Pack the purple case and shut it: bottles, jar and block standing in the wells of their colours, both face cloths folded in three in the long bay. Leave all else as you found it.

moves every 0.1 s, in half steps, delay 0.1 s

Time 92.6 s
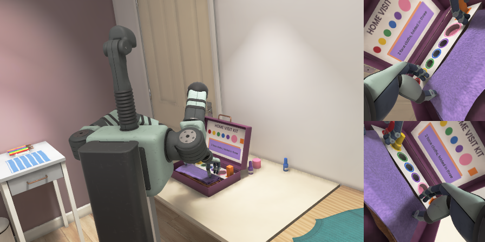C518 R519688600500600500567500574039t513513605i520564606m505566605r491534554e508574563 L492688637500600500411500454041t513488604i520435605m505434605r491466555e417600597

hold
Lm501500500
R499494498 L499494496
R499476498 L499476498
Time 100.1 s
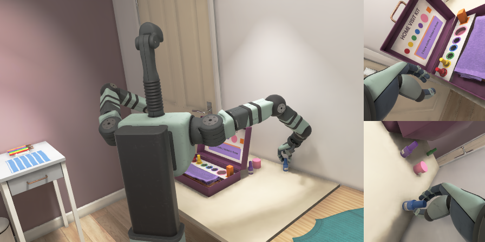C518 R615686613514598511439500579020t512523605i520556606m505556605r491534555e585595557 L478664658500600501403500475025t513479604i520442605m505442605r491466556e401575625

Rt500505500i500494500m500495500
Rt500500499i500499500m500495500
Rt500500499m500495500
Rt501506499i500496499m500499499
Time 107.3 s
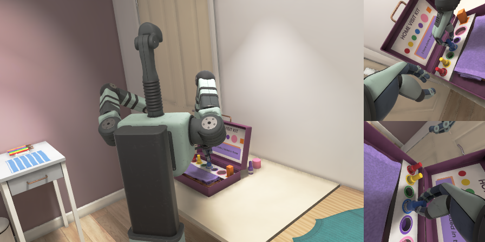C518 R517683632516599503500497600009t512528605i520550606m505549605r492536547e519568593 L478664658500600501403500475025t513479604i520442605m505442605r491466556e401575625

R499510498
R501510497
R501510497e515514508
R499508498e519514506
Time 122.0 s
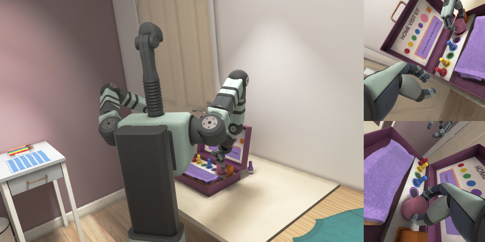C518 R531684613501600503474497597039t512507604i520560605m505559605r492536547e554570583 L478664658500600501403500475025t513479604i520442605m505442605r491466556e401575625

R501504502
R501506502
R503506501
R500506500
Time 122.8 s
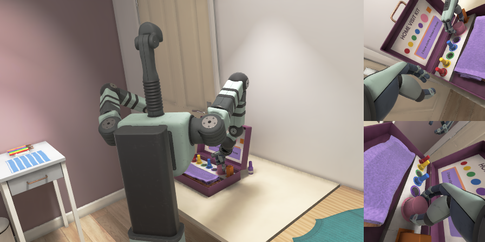C518 R531687614501600503474497597039t512507604i520560605m505559605r492536547e555574585 L478664658500600501403500475025t513479604i520442605m505442605r491466556e401575625

R499508496
R499506498
R499508498
R499508498
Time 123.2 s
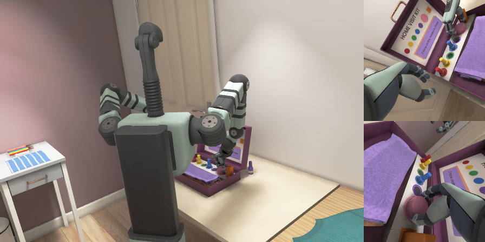C518 R531689614501600503474497597039t512507604i520560605m505559605r492536547e555575585 L478664658500600501403500475025t513479604i520442605m505442605r491466556e401575625

R499508498
R499508498
R499506498
R499498498
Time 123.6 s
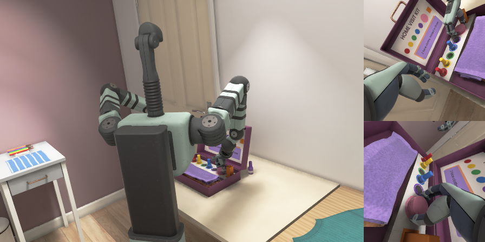C518 R531691615501600504474497597039t512507604i520560605m505559605r492536547e555577586 L478664658500600501403500475025t513479604i520442605m505442605r491466556e401575625

hold
hold
hold
hold
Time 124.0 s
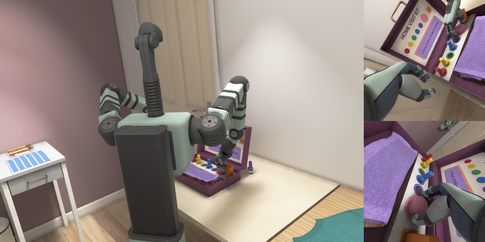C518 R531691615501600503474497597039t512507604i520560605m505559605r492536547e555577586 L478664658500600501403500475025t513479604i520442605m505442605r491466556e401575625

hold
R499500496t502513499i499494499m500494498
Rt500503500i500499500m500498500
Rt500499500i500501500m500501500
hold
Rt500499500i500501500m500501500
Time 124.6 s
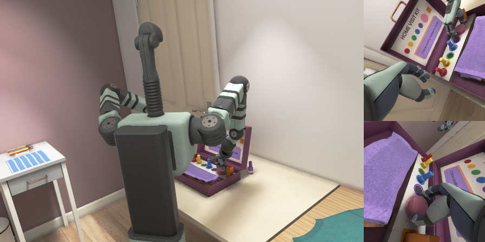C518 R531691615501600503474497597042t512506604i520561606m505560606r492536547e555577586 L478664658500600501403500475025t513479604i520442605m505442605r491466556e401575625

Rt500499500
Rt500496500i500504500m500503500
Rt500496500i500508500m500510500r500499503
Rt500498500i500509500m500510500r500499504
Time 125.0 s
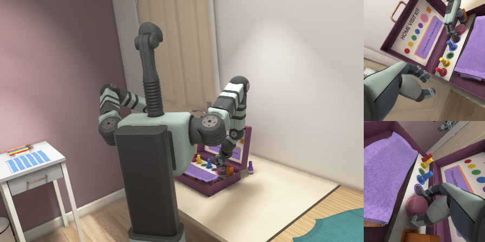C518 R531691614501600503474497597047t512503604i520564606m505563606r492536547e555577586 L478664658500600501403500475025t513479604i520442605m505442605r491466556e401575625

Rt500501500r500499504
R499494498t500503500i500502500m500502500r500499505 L503494497
R499478498t500504500r500499504 L517480494503496495500
R501464497t500504500 L537462492502494489500
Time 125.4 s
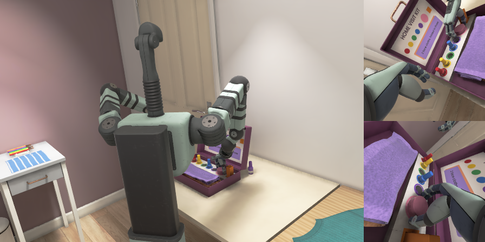C518 R531690614501600503474497597055t512503604i520571606m505571606r492534552e555577586 L478663658500600501403500475025t513479604i520442605m505442605r491466556e401575625

R503460495501498502500r500500502 L557444487504490482500
R504462492501496502500t500502500i500499500m500497500 L573428486508486478500
R509464490500494500500t500505500i500497500m500495500 L581424483509486476500
R515466487500492500500t500505500i500497500m500495500 L583424483508486474500
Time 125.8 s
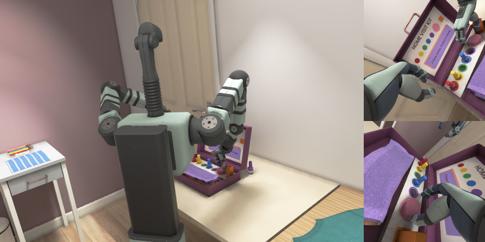C518 R531683614500600504473497596051t512507604i520571606m505571606r492534555e555569582 L490652656511599505406512468025t513479604i520442605m505442605r491466556e404572624

R518468484500488500500t500505500i500496500m500495500 L585426484511484471500
R523470475500484500500t500504500i500495500m500496500 L587430483513484470500e540494499
R532470468500478500500t500504500i500495500 L590432480513484470500e549498501
R541470459500474500500t500502500i500498499m500498499 L591436482515482470500
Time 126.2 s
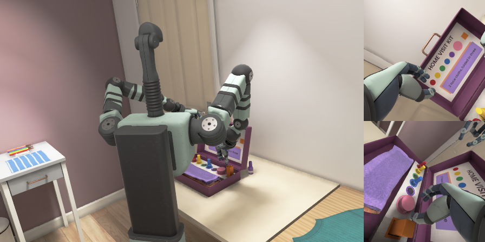C518 R536675609500600503463497593039t512513604i520565606m505564606r492534556e560561571 L512635653533593517416536459025t513479604i520442605m505442605r491466556e413568623

R556466445500472500500t500499500i500498500m500499500 L594440483517482469500
R564466434498470501500t500502500i500499500 L594444483517484469500
R564470434498476501500t500505500i500497500m500498500r500500499 L592448484520484470500
R561476442497484499500t500501500i500500499m500501500r499500500 L582458487518484473500
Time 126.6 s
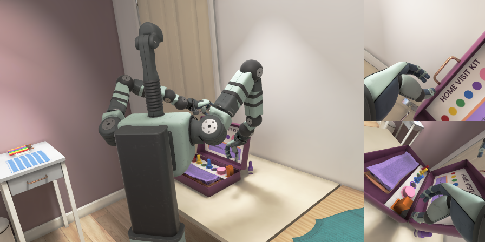C518 R547669599499600503446497584036t513514604i520563606m505563605r492534556e565557560 L531624650547583530430556456025t513479604i520442605m505442605r491466556e425567622

R550482454t500501500i500501500m500501500 L558478491514488480500
R542486469t500499500i500501500m500501500 L532494495509494489500
R537490479 L512496498504498494500
R535492486500502500500r501500500 L500498500
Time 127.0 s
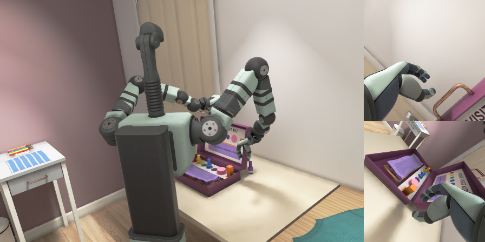C518 R560665589499600502441498580034t513516604i520563605m505563605r491534555e567554549 L546618648556571543443570457025t513479604i520442605m505442605r491466556e439570620

R535494492500504500500
R535496499500506500500
R535496505497508499500
R535496511497510499500
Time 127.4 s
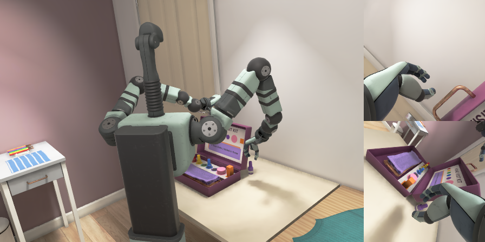C518 R567664588499600502443498582034t513516604i520563605m505563605r492534555e568554547 L546618649556571543444571457025t513479604i520442605m505442605r491466556e439570620

R534496520500512500500
R534498526500512500500
R537498534499512498500
R539498546499516498500
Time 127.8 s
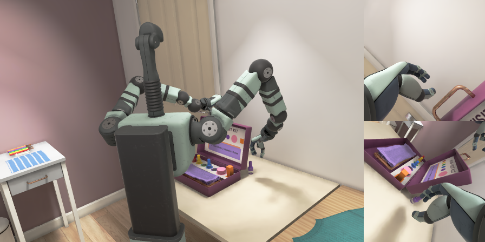C518 R575664592499600501450499586034t513516604i520563605m505563605r492534555e570556547 L546618649556571543444571457025t513479604i520442605m505442605r491466556e439570620

R542498562500520500500
R545498578500522500500
R547498590500524500500
R545498590500524500500
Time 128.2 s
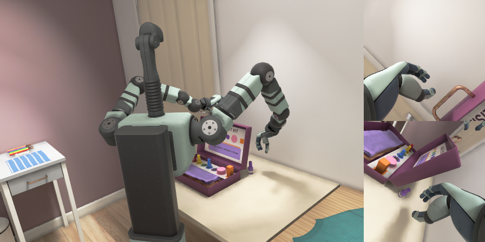C518 R585664605499600500462499592034t513516604i520563605m505563605r492534555e572560552 L546618649556571543444571457025t513479604i520442605m505442605r491466556e439570620

R536498575499520498500
R521496550501514497500
R507496521
hold
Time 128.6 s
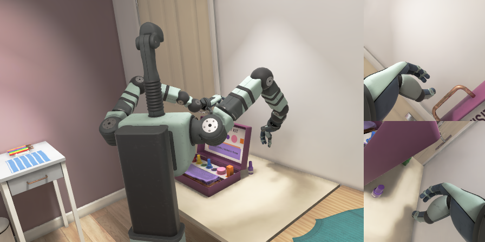C518 R593664622499600500476500597034t513516604i520563605m505563605r492534555e573566559 L546618649556571543444571457025t513479604i520442605m505442605r491466556e439570620

R497498497500500500500
R497498499
hold
hold
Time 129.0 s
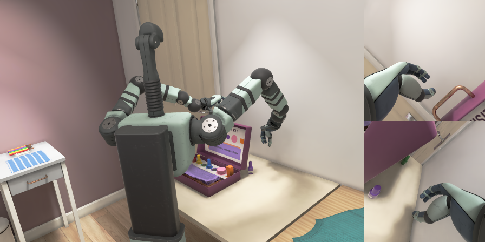C518 R593664622499600500476500597034t513516604i520563605m505563605r492534555e573566559 L546618648556571543444571457025t513479604i520442605m505442605r491466556e439570620

hold
L495498497
R495496497
hold
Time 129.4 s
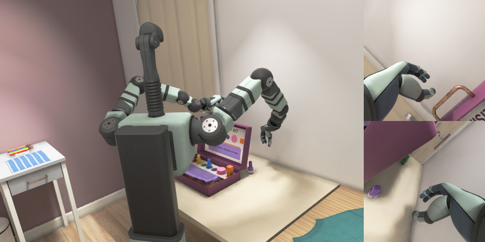C518 R593664622499600500476500597034t513516604i520563605m505563605r492534555e573566559 L546618649556571543444571457025t513479604i520442605m505442605r491466556e438570620

hold
L491518492m500501500e501514508
L488538489499498498500t500499500
L492550490t500494499i500503500m500503499r500500499
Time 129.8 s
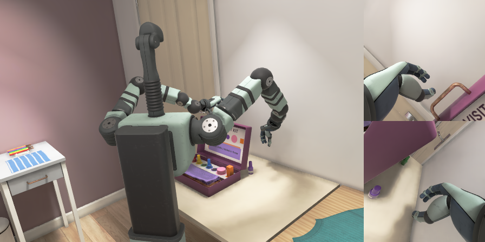C518 R593664622499600500476500597034t513516604i520563605m505563605r492534555e573566559 L545621648556571543444571457024t513479604i520442605m505443605r491466556e438571620

L500552494t500498500i500502500m500502500
L509542503t500497500i500504500m500504500
L513530508t500498501i500504500m500504501
L500510500i500504500m500505500r500500501
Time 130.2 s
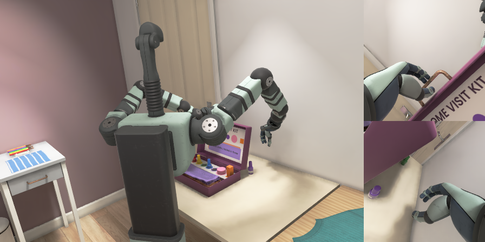C518 R593664622499600500476500597034t513516604i520563605m505563605r492534555e573566559 L546631648556570543444571457017t513476604i520446605m505446605r491466555e442576621

L484496489t500497500i500504500m500505500
L473488482t500496500i500504500m500505500
L469488477t500495500i500505500m500505500
L466488474i500499500m500500499
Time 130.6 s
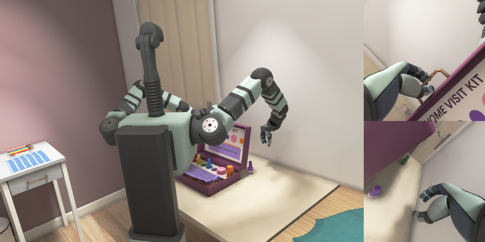C518 R593664622499600500476500597034t513516604i520563605m505563605r492534555e573566559 L543630645556570543445571457008t513471604i520450606m506452606r491466556e440574622

L461490471t500496500i500499500m500499499
L458492468t500495500
L454492465t500495500e468492506
L451496462i500502500
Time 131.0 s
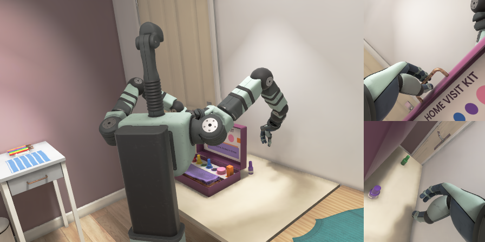C518 R593664622499600500476500597034t513516604i520563605m505563605r492534555e573566559 L535629640556570543445571457005t513467605i520449606m506450605r491466556e435572622

L449498462t500497498i499504499m500503499r500500499
L457500466t500493497i499506498m499505498r500500497
L463502472t501489495i499508497m499507497
L478500484i499506498r500500497
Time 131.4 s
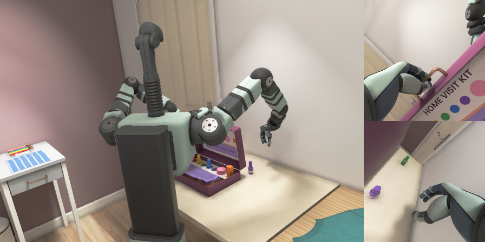C518 R593664622499600500476500597034t513516604i520563605m505563605r492534555e573566559 L526629632556570543444571457000t513461603i520452605m505453604r491466554e429570623

L491498492
Lr500500498
Li499505498r500500498
Lr500500498
Lr500499498
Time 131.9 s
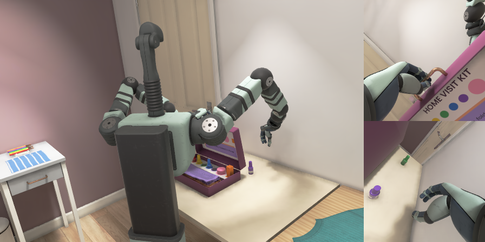C518 R593664622499600500476500597034t513516604i520563605m505563605r492534555e573566559 L524629631556571543444571457000t513460602i520453604m505455603r491466551e428570623

Lr500499498
Lt499507502i500497501m501498502r500500506
Lm501501502
Lm500503501
Lt500502501i501500500m500501500
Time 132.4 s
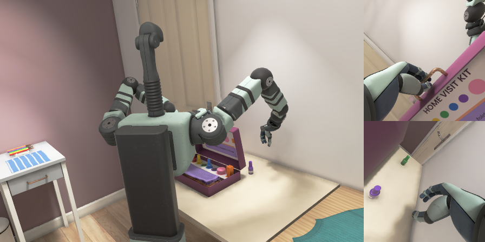C518 R593664622499600500476500597034t513516604i520563605m505563605r492534555e573566559 L524629631556570543444571457000t512466604i520451605m505455605r491466555e428570623

Lt501495498i500503499m500501498r500500499
Lt501495499m500500499r500500499
Lt500501500i500499500m500497500
Lt500509501i500496501m500493501r500500501
Lt500510501i500495501m500493501
hold
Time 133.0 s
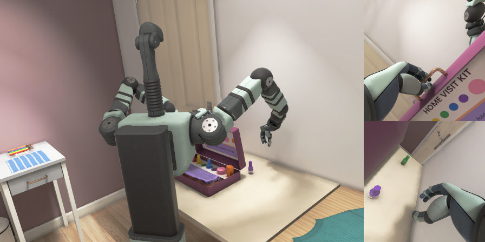C518 R593664622499600500476500597034t513516604i520563605m505563605r492534555e573566559 L524629631556570543444571457005t513468604i520450605m505451605r491466555e428570623

Li500498500
Lt500502500m500499500
hold
R487500506500498500500 L491490492t500502500
R468504523500492500500 L482476483
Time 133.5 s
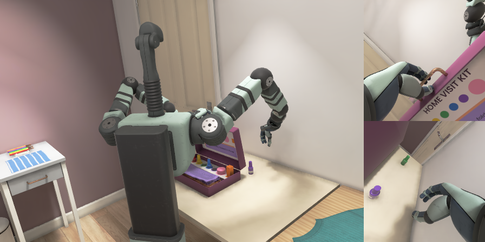C518 R593664622499600500476500597034t513516604i520563605m505563605r492534555e573566559 L524629631556570543444571457013t513473604i520447605m505448605r491466556e428570623

R443510544500482500500 L475464481
R420514563500474500500 L478454484
R407518576499472498500 L484450489
R402518579502470499500 L492450494t500499500
